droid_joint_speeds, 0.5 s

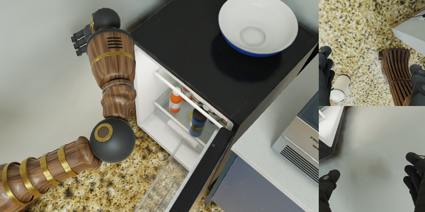R joints -4 109 90 -59 59 74, 557 -560 794, 45 18 -87, -24 97 7, 111, tips 0 -65 145, 23 64 147, 0 64 147, -23 64 147. L joints -2 147 114 -36 67 -76, 435 371 850, 0 0 -100, 0 -100 0, 126, tips 0 76 145, 23 -74 147, 0 -74 147, -23 -74 147. Torso joints 599. Camera -207 -602 1751, 45 -11 -88, -19 -98 2

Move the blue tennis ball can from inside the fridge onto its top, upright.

[-0.23, -0.33, -0.15, 0.06, -0.84, -0.47, 0.10, 0.000, 0.000, 0.000, 0.000, 0.000, 0.000, 0.000, 0.000, 0.000, 0.000, 0.000, 0.000, 0.00, 0.00, 0.00, 0.00, 0.00, 0.00, 0.00, 0.000, 0.000, 0.000, 0.000, 0.000, 0.000, 0.000, 0.000, 0.000, 0.000, 0.000, 0.000, 0.000]
